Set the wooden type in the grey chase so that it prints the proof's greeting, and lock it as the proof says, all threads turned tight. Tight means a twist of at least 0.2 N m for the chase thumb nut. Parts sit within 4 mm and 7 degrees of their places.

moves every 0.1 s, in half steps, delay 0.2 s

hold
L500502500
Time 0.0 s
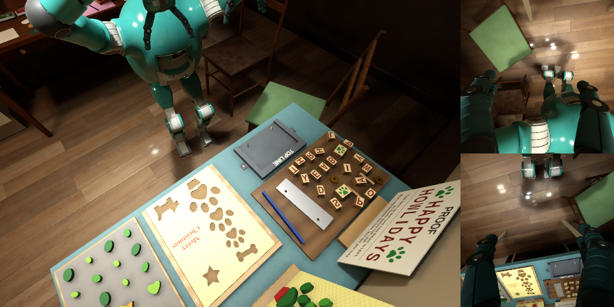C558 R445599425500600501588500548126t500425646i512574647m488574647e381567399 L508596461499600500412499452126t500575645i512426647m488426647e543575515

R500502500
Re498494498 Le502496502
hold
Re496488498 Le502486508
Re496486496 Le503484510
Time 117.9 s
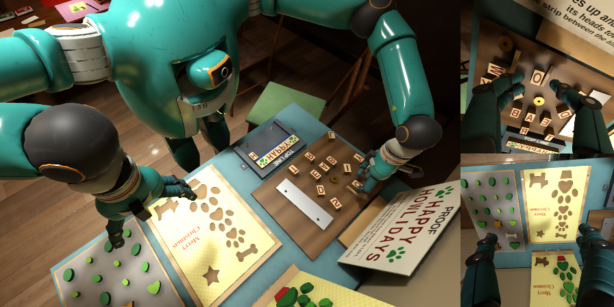C558 R460599281500600501578500563126t500425646i512574647m488574647e386537286 L593647321500600500464500407040t500529646i512472646m488472647e581567391

L500492500500404500500
L500492500500404500500e498486496
L500494500500410500500e496484494
L500494500500432500500
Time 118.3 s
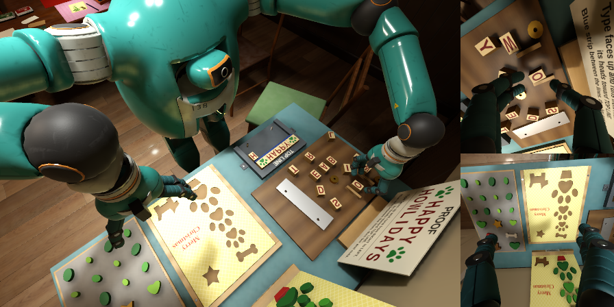C558 R460599281500600500578500563126t500425646i512574647m488574647e386537287 L593646321500600500535500406040t500529646i512472646m488472647e580565391

L500498500502456500500
L500506500502478500500
L500510500500494500500
L500508502
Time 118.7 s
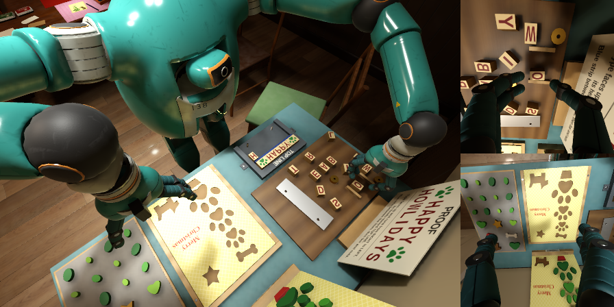C558 R460599281500600501578500563126t500425646i512574647m488574647e386536287 L593645321500600501567500425040t500529646i512472646m488472647e580564390

L500504500
hold
hold
hold
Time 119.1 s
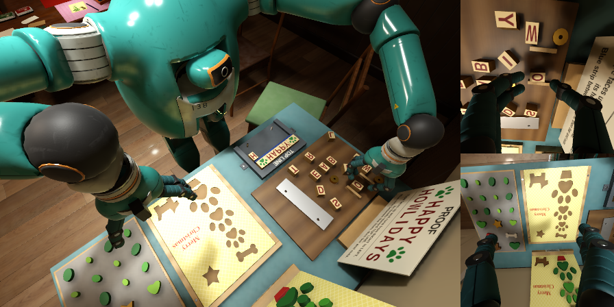C558 R460599281500600500578500563126t500425646i512574647m488574647e386536287 L593647321500600500567500425040t500529646i512472646m488472647e580565390

L500510500
L500522500500498500500
L500528500
L500526500
L500518500
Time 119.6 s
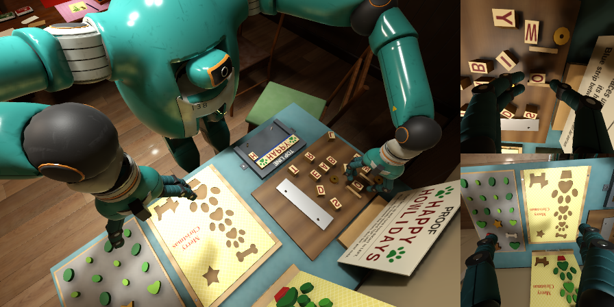C558 R460599281500600501578500563126t500425646i512574647m488574647e386536287 L593650321500600500567500426040t500529646i512472646m488472647e579567389

L500510500500498500500t500495500i500504500m500504500
L500506500i500505500m500505500
L500504500500500500500t500495500m500505500
L502502500500502500500t500495500i500505500m500505500
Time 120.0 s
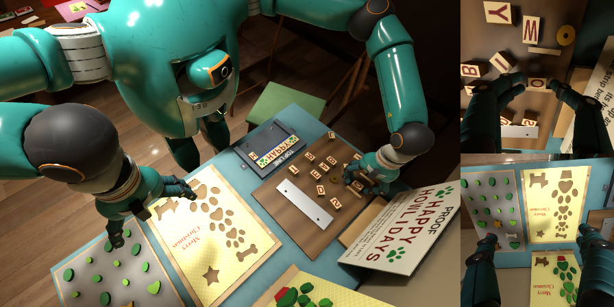C558 R460599281500600500578500563126t500425646i512574647m488574647e386536287 L593653321500600500568500427036t500527646i512474646m488474647e579569389

Lt500495500i500505500m500505500
Lt500495500i500505500m500505500
Lt500498499i500501499m500502499
Lt500494498i500503499m500504499
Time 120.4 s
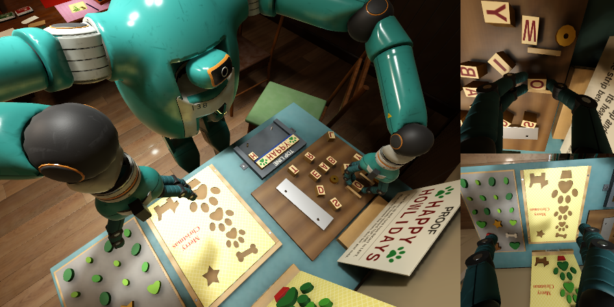C558 R460599281500600500578500563126t500425646i512574647m488574647e386536287 L593654321500600500567500426027t500522646i512478647m488478647e579569389

L500500500m500504498
L500498500t500493498i500505499m500505499
L500488500
L500476500
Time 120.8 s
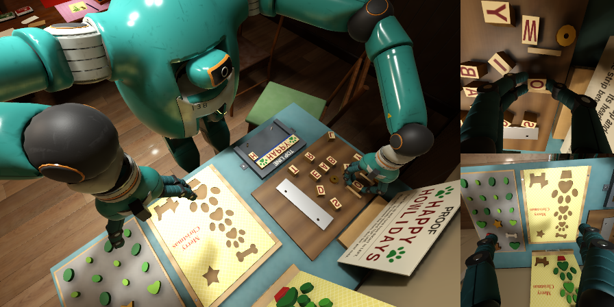C558 R460599281500600501578500563126t500425646i512574647m488574647e386536287 L593653321500600500567500426026t500522646i512478647m488479647e579569389

L500464500
L498460500
L486464505
L471474514498500498500
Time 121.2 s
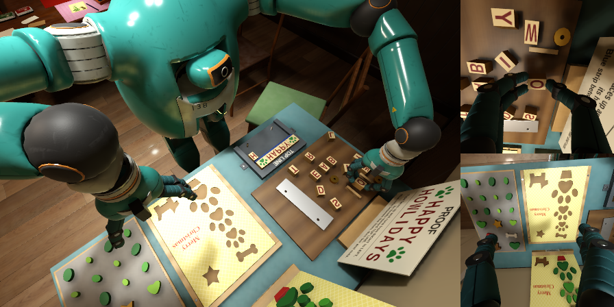C558 R460599281500600500578500563126t500425646i512574647m488574647e386536287 L593647321500600500567500426026t500521646i512478647m488479647e580565390

L441480527496502496500
L412484539494502494500
L388488548492502494500
L373494555492502492500
